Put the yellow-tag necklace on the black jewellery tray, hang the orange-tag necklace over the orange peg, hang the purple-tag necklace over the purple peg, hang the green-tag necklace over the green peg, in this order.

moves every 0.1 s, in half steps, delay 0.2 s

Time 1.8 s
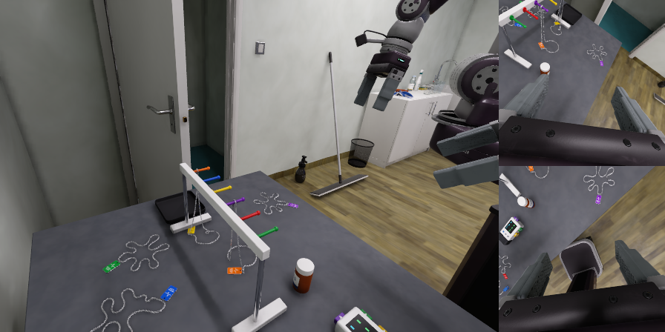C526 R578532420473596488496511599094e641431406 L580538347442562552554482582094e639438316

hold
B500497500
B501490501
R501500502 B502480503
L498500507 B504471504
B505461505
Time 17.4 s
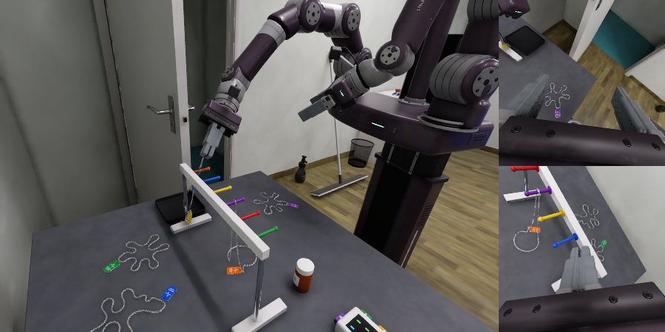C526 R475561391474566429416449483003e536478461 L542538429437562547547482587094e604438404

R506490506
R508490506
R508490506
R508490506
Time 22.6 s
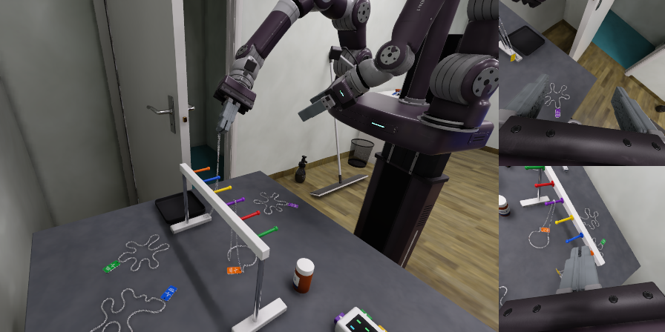C526 R484547400474566429416449483003e544464467 L542538429437563547547482587094e604438404

hold
hold
R503496501497502499500
R503494503497504497500
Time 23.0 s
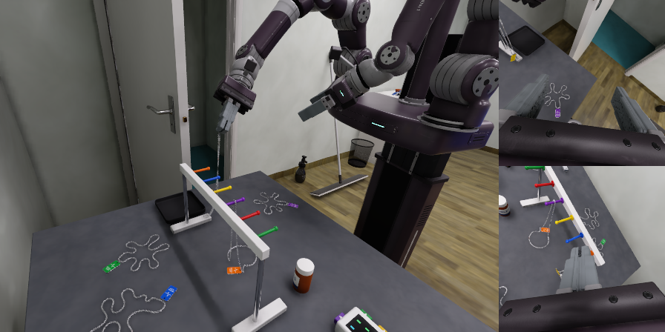C526 R484547400474566429416449483003e544464467 L542538429437563547547482587094e604438404

R504490505498506494500
R502488506498508492500
R502486508496512489500
R504484507496514487500
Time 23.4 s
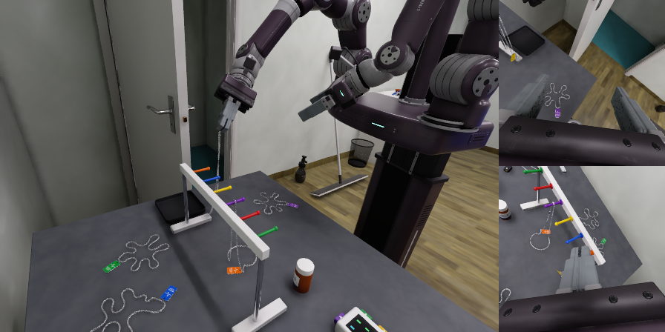C526 R484546400474565429413452488003e545463468 L542538429437562547547482587094e604438404

R505480509493516485500
R506478511492520482500
R504476511491522480500
R504474511491524478500
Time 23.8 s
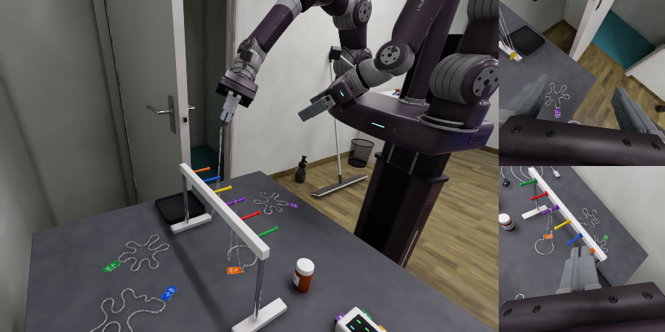C526 R485542402473565429407463502003e546460470 L542538429437562547547482587094e604438404

R503474516491524478500
R500472519493526477500
R495472525493526479500
R489474531492526482500
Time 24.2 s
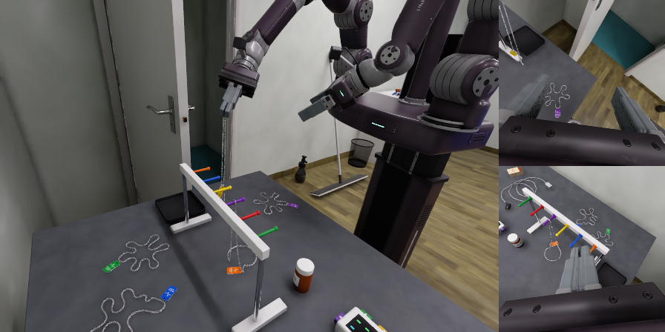C526 R485537406470565430405480522003e549455472 L542538429437562547547482587094e604438404

R480476536493524483500
R472478536494522487500
R462480531494520489500
R454482526496518493500
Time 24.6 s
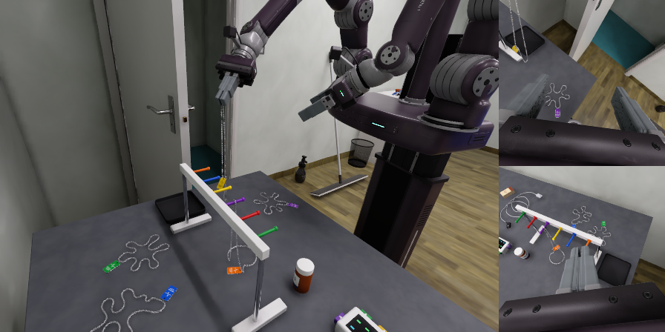C526 R480531413466565432409494540003e549451475 L542538429437562547547482587094e604438404

R443484518494516496500
R435486515495514497500
R437488512498512501500
R437490508499510503500
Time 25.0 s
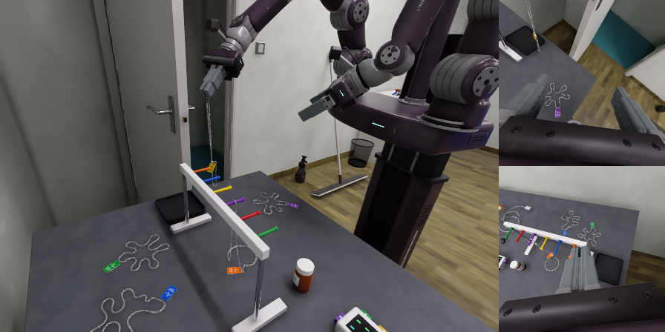C526 R468528417461564434414500551003e544453477 L542538429437562547547482587094e604438404

R443492499497506503500
R449494491497504503500
R456494487
R466496486
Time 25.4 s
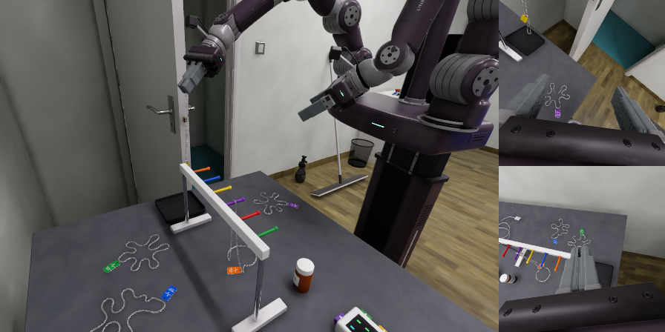C526 R455527418457563435417501555003e537458476 L542538429437563547547482587094e604438404

R477496487499500503500
R484496490
R492496496499502503500
hold
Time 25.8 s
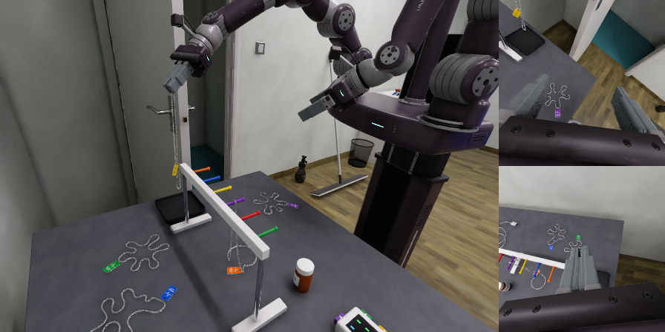C526 R448527415457562435417500556003e533462474 L542538429437563547547482587094e604438404

hold
hold
hold
hold
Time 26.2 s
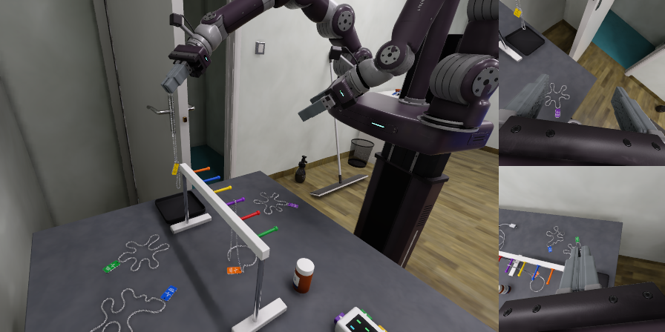C526 R448527415456562435417500556003e533462474 L542538429437563547547482587094e604438404

hold
hold
hold
hold
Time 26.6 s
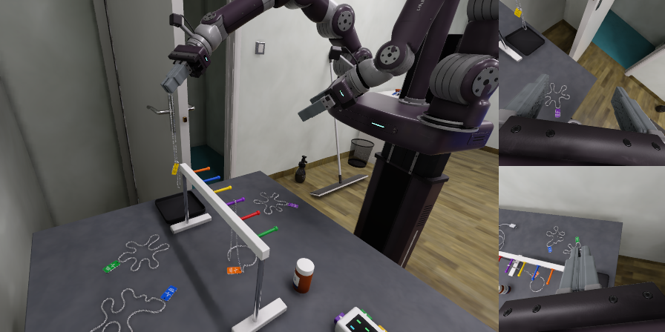C526 R448527415456562435417500556003e533462474 L542538429437563547547482587094e604438404

hold
hold
hold
hold
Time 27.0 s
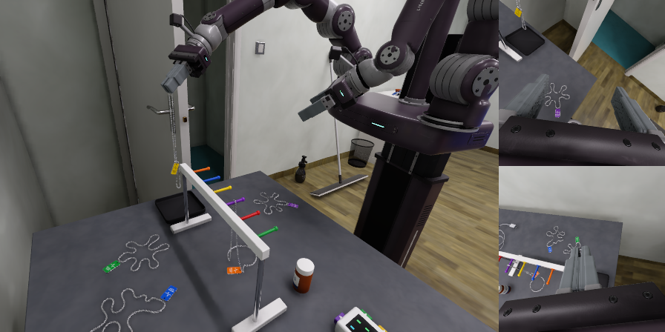C526 R448527415456562435417500556003e533462474 L542538429437563547547482587094e604438404

hold
hold
hold
hold
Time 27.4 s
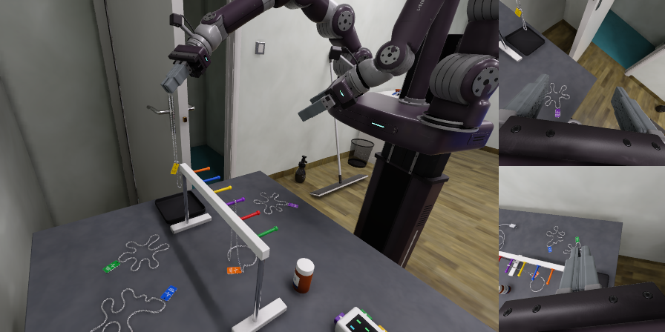C526 R448527415456562435417500556003e533462474 L542538429437563547547482587094e604438404

hold
hold
hold
hold
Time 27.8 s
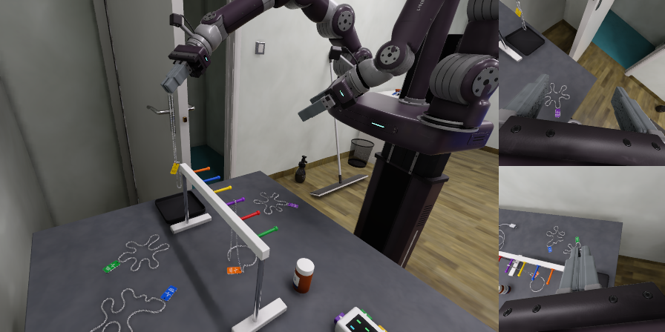C526 R448527415456562435417500556003e533462474 L542538429437563547547482587094e604438404

hold
hold
hold
hold
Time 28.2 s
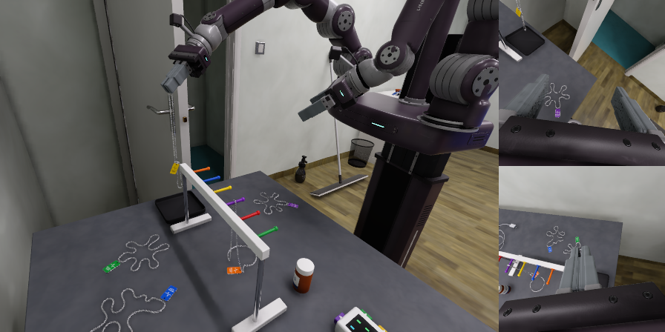C526 R448527415456562435417500556003e533462474 L542538429437563547547482587094e604438404

hold
hold
hold
hold
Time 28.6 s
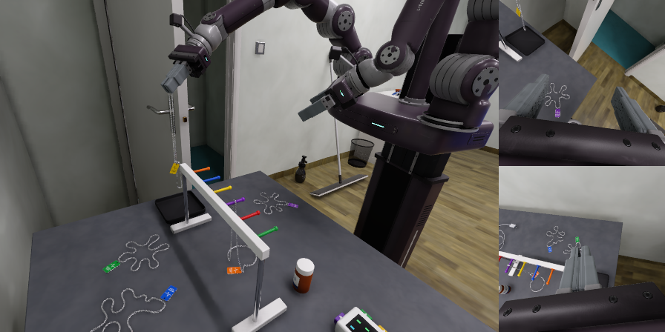C526 R448527415456562435417500556003e533462474 L542538429437563547547482587094e604438404

hold
hold
hold
hold
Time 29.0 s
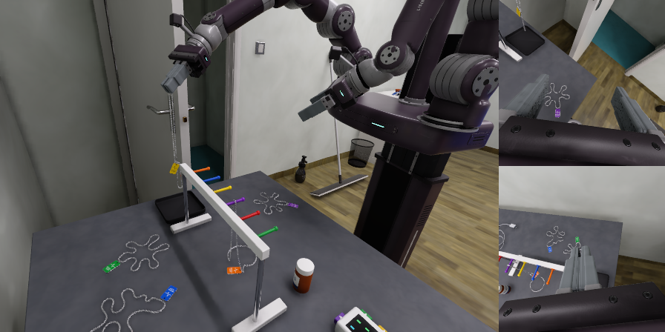C526 R448527415456562435417500556003e533462474 L542538429437563547547482587094e604438404

hold
hold
hold
hold
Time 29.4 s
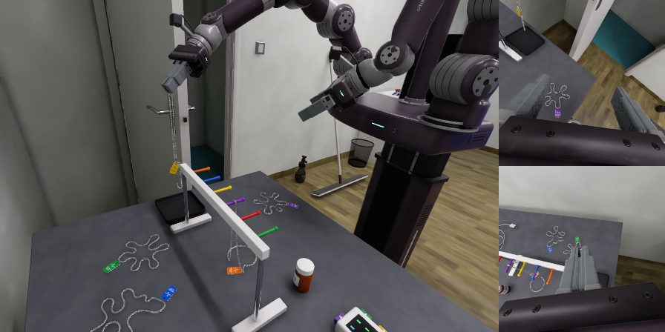C526 R448527415456562435417500556003e533462474 L542538429437563547547482587094e604438404

R503512501
R503530501
R502554499
R502574499
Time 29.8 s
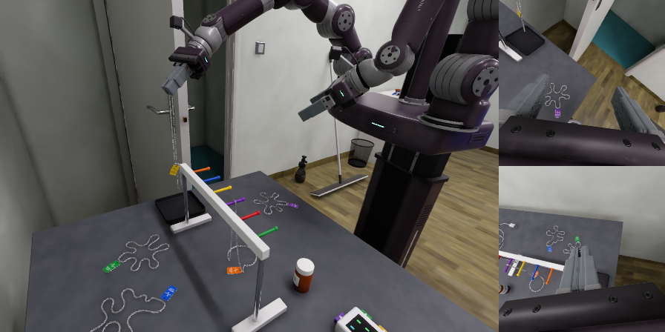C526 R448530415456562435417500556003e532464474 L542538429437563547547482587094e604438404

R502584499
R503584501
R503586501
R503586501
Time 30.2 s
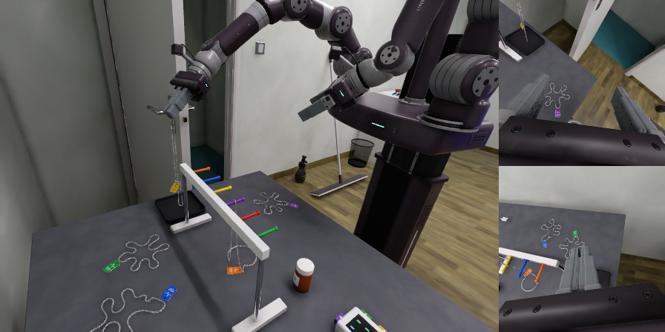C526 R448548415456562435417500556003e528474472 L541538429437563547547482587094e604438404

R503586501
R503586501
R503588501
R502586499
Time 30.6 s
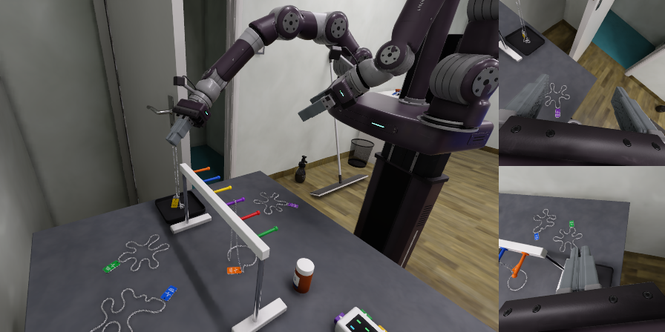C526 R448568415456562435417500556003e524488471 L542538429437563547547482587094e604438404

R502586499
R503586501
R503586501
R501586502
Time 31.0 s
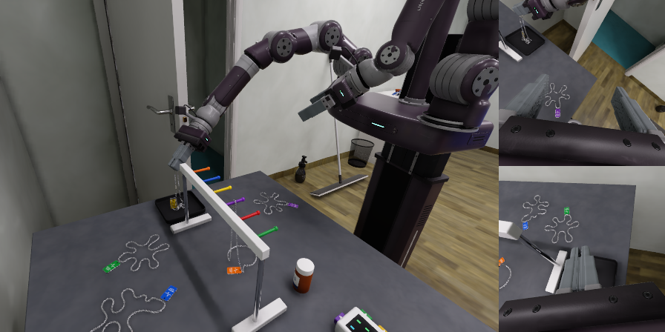C526 R448587414456562435417500556003e521504470 L542538429437563547547482587094e604438404

R500584500
R502578499
R503562501
R501538502
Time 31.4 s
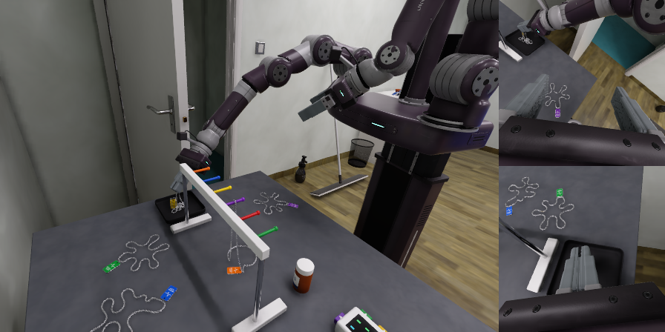C526 R448606414456562435417500556003e521523470 L542538429437563547547482587094e604438404

R503518501
hold
hold
R500498500
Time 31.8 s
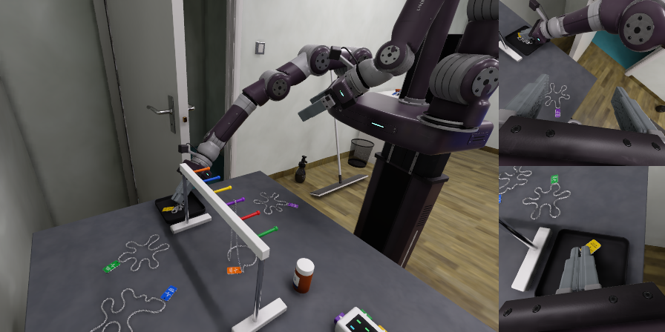C526 R448612414456562435417500556003e522529470 L542538429437563547547482587094e604438404

hold
R503498501500500500520
hold
hold
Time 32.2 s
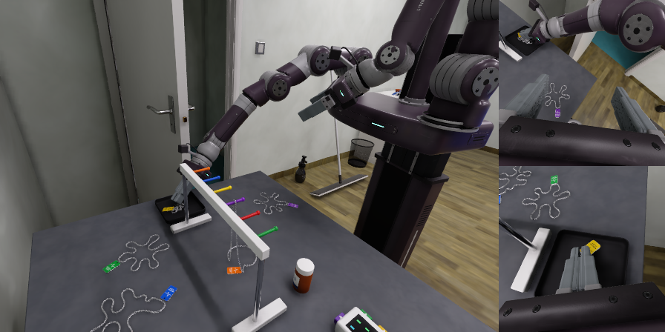C526 R447612414456562435417500556022e521530470 L542538429437563547547482587094e604438404

hold
hold
hold
R503490503
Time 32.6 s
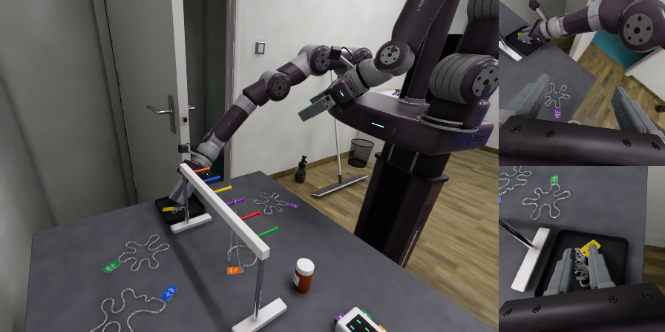C526 R447612414456562435417500556023e521529470 L542538429437563547547482587094e604438404

R507480508
R514460518500500500504
R524436530
R528416535500500500506
R528406535
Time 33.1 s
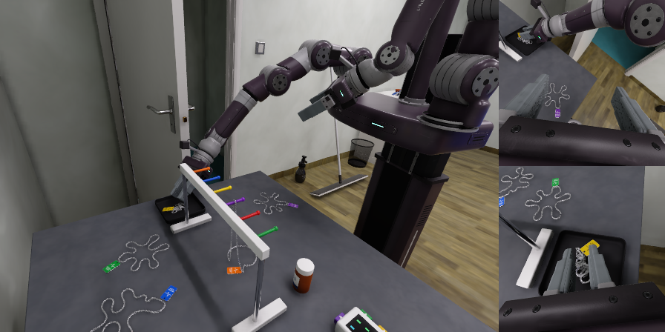C526 R449606417456562435418500557027e522518472 L541538429437563547547482587094e604438404

R522400529
R514398518501500497500
R509396510501502497500
R506394504
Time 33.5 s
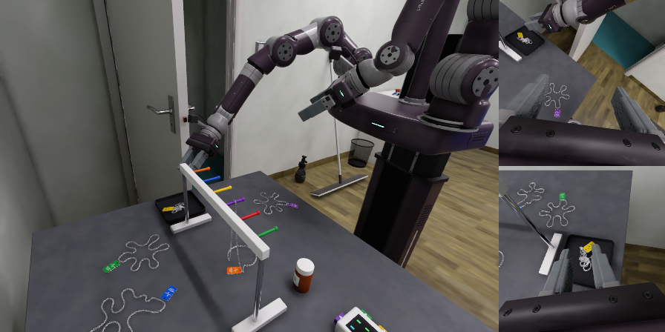C526 R454585425455562436418499557030e525495476 L542538429437562547547482587094e604438404

R504396501501502497500
R503400501
R502416499
R502442499502500499500
